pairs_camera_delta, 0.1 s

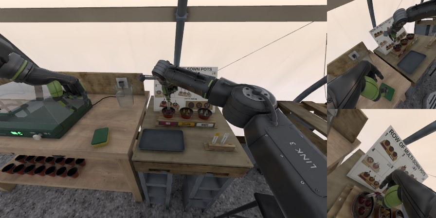R 32 -64 624, 17 76 62, 17 -64 75, 9, tips 15 30 125, 15 64 126, 7 44 72, -10 41 65, -21 39 59. L -285 -11 370, 24 85 47, -40 53 -75, 12, tips 15 -28 124, 15 -66 125, 6 -43 75, -10 -40 66, -21 -39 60. Base. Camera 460, 0 -81 -59

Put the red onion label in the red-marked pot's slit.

R: position x=+0 y=-14 z=-10 grip=-1 thumb thumb_x=+0 thumb_y=+0 thumb_z=+0 index index_x=+0 index_y=+0 index_z=+0 middle middle_x=+0 middle_y=+0 middle_z=+1 ring ring_x=+0 ring_y=-1 ring_z=+1 little little_x=+0 little_y=+0 little_z=+1 | L: position x=+0 y=+0 z=+0 rotation rx=+0.0 ry=+0.0 rz=+0.1 grip=+1 thumb thumb_x=+0 thumb_y=+0 thumb_z=+0 index index_x=-1 index_y=+0 index_z=+0 middle middle_x=+0 middle_y=+0 middle_z=+0 ring ring_x=+0 ring_y=+0 ring_z=+0 little little_x=+1 little_y=+0 little_z=+0 | base forward=+0 left=+0 turn_left=+0.0
